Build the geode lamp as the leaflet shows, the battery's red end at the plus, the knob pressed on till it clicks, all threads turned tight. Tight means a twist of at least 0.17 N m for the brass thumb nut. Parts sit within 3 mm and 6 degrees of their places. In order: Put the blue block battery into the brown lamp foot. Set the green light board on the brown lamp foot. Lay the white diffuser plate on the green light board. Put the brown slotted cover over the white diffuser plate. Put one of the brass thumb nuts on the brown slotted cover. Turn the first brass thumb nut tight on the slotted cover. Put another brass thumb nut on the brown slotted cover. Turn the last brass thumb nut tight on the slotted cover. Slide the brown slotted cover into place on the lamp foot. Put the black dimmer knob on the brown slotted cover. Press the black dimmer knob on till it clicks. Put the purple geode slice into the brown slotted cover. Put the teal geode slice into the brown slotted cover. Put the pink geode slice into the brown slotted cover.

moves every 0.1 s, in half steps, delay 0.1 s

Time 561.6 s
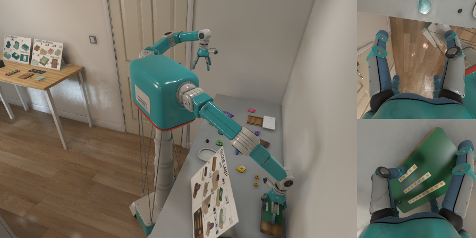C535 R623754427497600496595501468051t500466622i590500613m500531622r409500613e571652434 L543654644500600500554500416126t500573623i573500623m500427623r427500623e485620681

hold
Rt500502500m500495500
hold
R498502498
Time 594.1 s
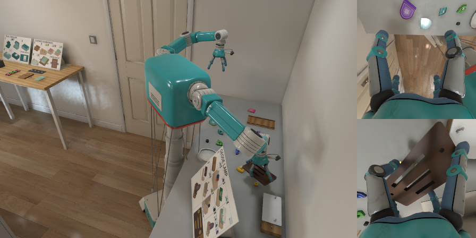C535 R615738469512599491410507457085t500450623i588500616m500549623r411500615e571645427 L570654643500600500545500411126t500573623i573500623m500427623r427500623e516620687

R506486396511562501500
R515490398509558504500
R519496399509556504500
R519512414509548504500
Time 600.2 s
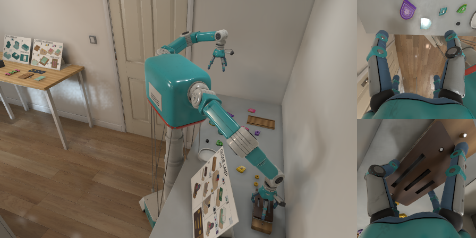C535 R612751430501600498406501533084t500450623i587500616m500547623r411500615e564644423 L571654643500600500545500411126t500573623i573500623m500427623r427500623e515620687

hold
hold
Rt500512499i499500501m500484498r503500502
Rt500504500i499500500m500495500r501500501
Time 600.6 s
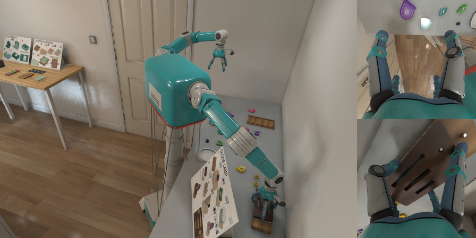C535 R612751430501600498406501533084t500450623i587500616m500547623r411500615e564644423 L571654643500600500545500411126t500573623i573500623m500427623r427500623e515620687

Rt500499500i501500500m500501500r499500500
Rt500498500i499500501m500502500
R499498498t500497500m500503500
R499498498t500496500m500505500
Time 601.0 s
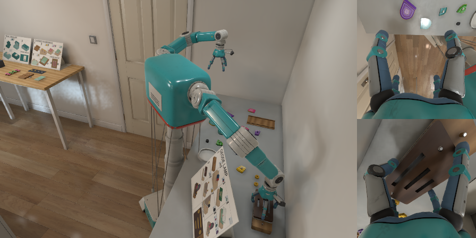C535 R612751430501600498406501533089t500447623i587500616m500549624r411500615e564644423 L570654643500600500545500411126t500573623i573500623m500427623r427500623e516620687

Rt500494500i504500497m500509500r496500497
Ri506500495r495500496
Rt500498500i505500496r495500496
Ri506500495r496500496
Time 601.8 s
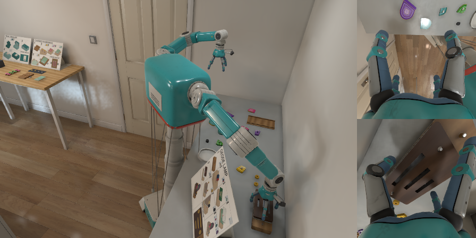C535 R612751430501600498406501533104t500441623i595500609m500558624r404500609e564644423 L570654643500600500545500411126t500573623i573500623m500427623r427500623e516620687

hold
hold
R496482501501500502500i501500499
R492464502
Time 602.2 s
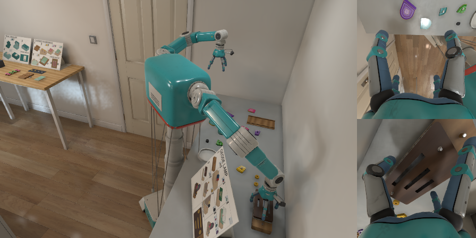C535 R612751430500600499406501533104t500441623i595500610m500558624r404500608e564644423 L571654643500600500545500411126t500573623i573500623m500427623r427500623e516620687

R494456500501500502500
R496460499502500501500
R500476500
hold
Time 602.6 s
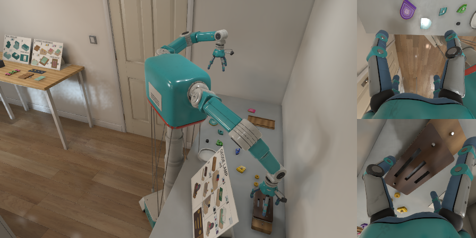C535 R611743430499600499406500533104t500441623i595500610m500558624r404500608e565635423 L570654643500600500545500411126t500573623i573500623m500427623r427500623e516620687

hold
hold
hold
Rt500498500i498500501m500502500r503500503
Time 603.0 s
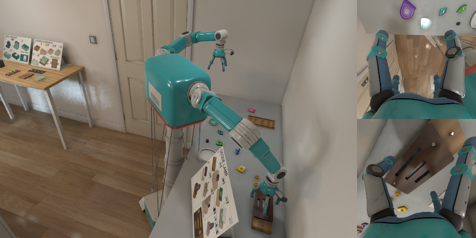C535 R611743430499600500406499533104t500441623i595500610m500558624r404500608e565634424 L570654643500600500545500411126t500573623i573500623m500427623r427500623e516620687

Rt500493500i491500506m500507500r510500508
Rt500489500i483500510m500511500r518500512
Ri483500510m500512500r520500512
Rt500493500i487500506r515500508
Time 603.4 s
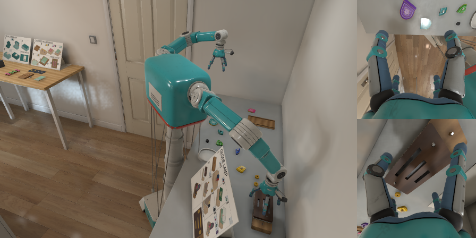C535 R611743430499600500406499533122t500432623i582500619m500567624r416500618e565634424 L570654643500600500545500411126t500573623i573500623m500427623r427500623e516620687

hold
hold
hold
R499484513500488500500t500504500i496500500m500495500r505500500
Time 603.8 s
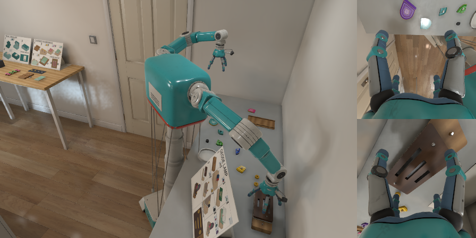C535 R611743430499600500406499533126t500427623i573500623m500573624r427500623e565634424 L570654643500600500545500411126t500573623i573500623m500427623r427500623e516620687

R501470527500472500500t500512500i488500500m500488500r512500500
R504460543500456500500i489500500m500489499r511500500
R504456559502442499500t500509500i490500500m500491499r511500500
R505462569502430499500t500506499i490500499m500491499r511500499
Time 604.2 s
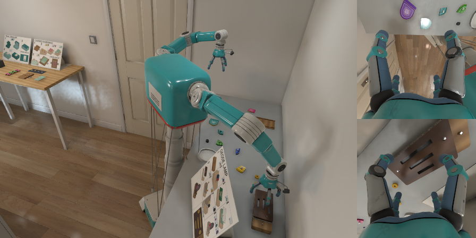C535 R612736438499600500400499509109t500439624i561500624m500561624r439500624e567628425 L570654643500600500545500411126t500573623i573500623m500427623r427500623e516620687

R507472575500424500500t500506500i489500500m500489500r511500500
R509488576500422500500t500506500i489500500m500489500r511500500
R509504576501422498500t500506500i488500500m500488500r512500500
R507526575501424498500t500507500i489500500m500488500r512500500
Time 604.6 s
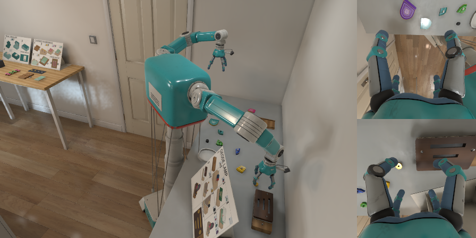C535 R614732454499600499412499453089t500446623i549500623m500549623r452500623e569628426 L570654643500600500545500411126t500573623i573500623m500427623r427500623e516620687

R506544573502426499500t500508500i488500500m500488500r512500500
R506558557502444499500t500509500i488500500m500488500r512500500
R505564534499466498500t500508500i488500500m500488500r512500500
R501556516499482498500t500511500i494500500m500494500r506500500
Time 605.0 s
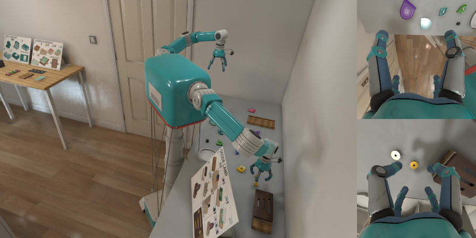C535 R616743468499600500443500418065t500456623i535500624m500535623r466500623e571647427 L571654643500600500545500411126t500573623i573500623m500427623r427500623e515620687

R500540506t500512500i494500500m500494500r505500500
R500518500t500512500
R498504499t500503499i492500498m500492498r508500498
Rt500503500i499500500m500499500r501500500
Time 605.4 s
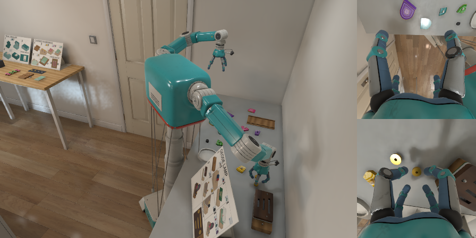C535 R616751469500600500448500415045t500470623i528500623m500528623r472500623e571657429 L571654643500600500545500411126t500573623i573500623m500427623r427500623e516620687

Rt500502500i501500500
hold
hold
hold
R500510500
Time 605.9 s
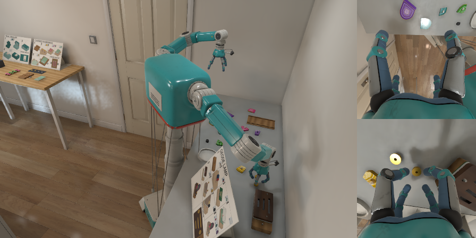C535 R616751469500600500448500415042t500472623i528500623m500527623r473500623e571657429 L571654643500600500545500411126t500573623i573500623m500427623r427500623e516620687

R499524498500498500500
R499534498
R499536498
R500530500
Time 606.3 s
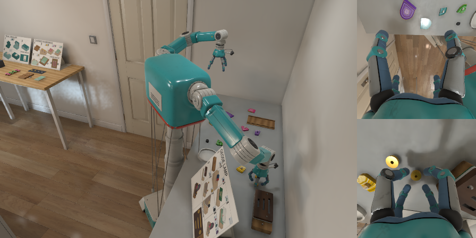C535 R616757469500600500449500414042t500472623i528500623m500527623r473500623e571661430 L571654643500600500545500411126t500573623i573500623m500427623r427500623e516620687

R500518500
R500506500
hold
hold
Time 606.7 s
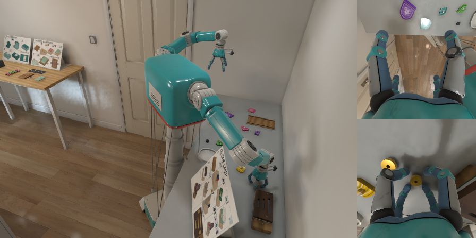C535 R616761469500600500449500414042t500472623i528500623m500527623r473500623e571665432 L571654643500600500545500411126t500573623i573500623m500427623r427500623e516620687

Rt500504500i496500500m500495500r505500500
Rt500505500i495500500
Rt500505500i495500500m500494500r506500500
Rt500505500i495500500m500494500r506500500
Rt500505500i495500500m500494500r506500500
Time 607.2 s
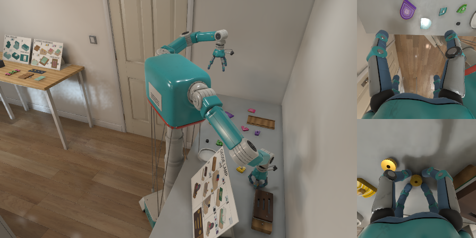C535 R616761469500600500449500414032t500477623i523500623m500522623r478500623e571665432 L571654643500600500545500411126t500573623i573500623m500427623r427500623e516620687

Rt500505500i495500500m500494500r506500500
Rt500505500i495500500m500494500r506500500
Rt500505500i495500500m500494500r506500500
Rt500500499i494500500m500499499r501500499
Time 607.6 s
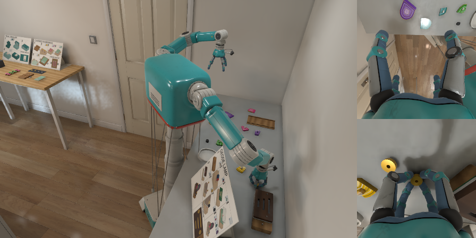C535 R616761469500600500449500414021t500482624i518500624m500517624r483500624e571664432 L570654643500600500545500411126t500573623i573500623m500427623r427500623e516620687

Rt500504498i495500498m500494497r506500497
Rt500507496i491500495m500489494r512500494
Rt500508497i491500495m500488495
Ri491500495
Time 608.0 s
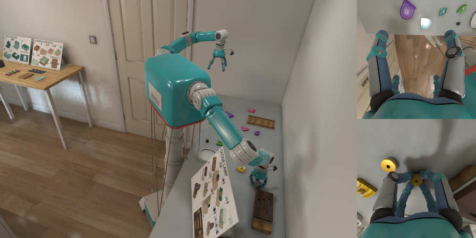C535 R616761469500600500449500414019t500483623i517500623m500516623r484500624e571664432 L571654643500600500545500411126t500573623i573500623m500427623r427500623e516620687

hold
hold
R500480500
R499460498500498500500
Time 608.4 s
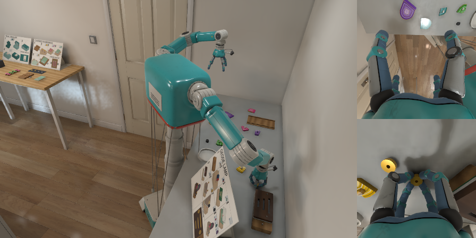C535 R616761469500600500449500414019t500483623i517500623m500516624r484500624e571665432 L571654643500600500545500411126t500573623i573500623m500427623r427500623e516620687

R500442494500488500500
R501432487500474500500
R504442476500452500500
R505460467500434500500
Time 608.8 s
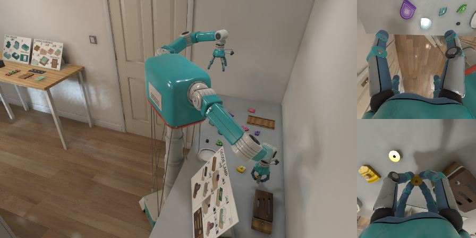C535 R616748467500600500462500408019t500483623i517500623m500516624r484500624e571655429 L571654643500600500545500411126t500573623i573500623m500427623r427500623e516620687

R507472465500426500500
R507476465500424500500
R507476465500424500500t500508496i489500495m500487494r513500494
R507476465500424500500t500509496i488500494m500486493r514500493
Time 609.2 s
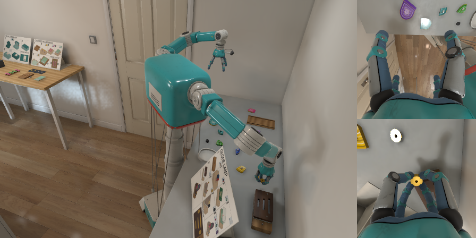C535 R618742460500600500516500401019t500483623i517500623m500516624r484500624e572644427 L571654643500600500545500411126t500573623i573500623m500427623r427500623e516620687

R506476463500424500500t500508496i489500495m500487494r513500494
R506478463499424498500t500509496i488500494m500486493r514500493
R508478462499424498500i487500494r515500493
R507480467500426500500
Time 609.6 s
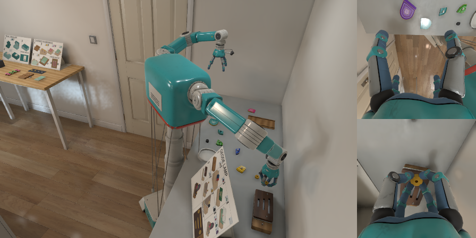C535 R620738452500600499567500426018t500484623i517500623m500515624r485500624e572637427 L571654643500600500545500411126t500573623i573500623m500427623r427500623e516620687

R506490469500432500500
R504504472500442500500
R503518482500462500500t500507497i491500496m499489495r511500495
R502526491500482500500
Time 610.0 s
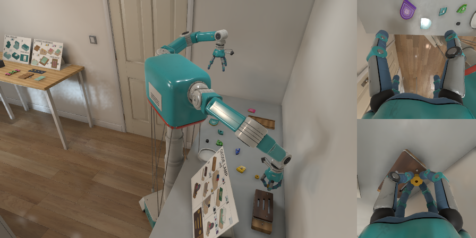C535 R621737445499600500593500464018t500484623i517500623m500515624r485500624e571634427 L571654643500600500545500411126t500573623i573500623m500427623r427500623e516620687

R499518498
hold
hold
hold
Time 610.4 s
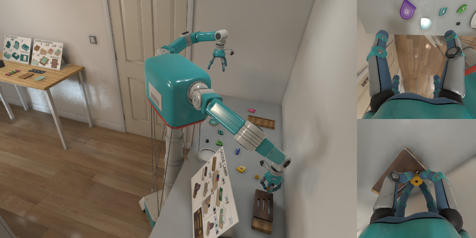C535 R621741445499600500595500468019t500483623i517500623m500516624r485500624e571638426 L571654643500600500545500411126t500573623i573500623m500427623r427500623e516620687

hold
R499500498t500510495i487500494m499485492r515500492
R499504498t500512494i484500492m499482490r518500490
R500508500r519500490
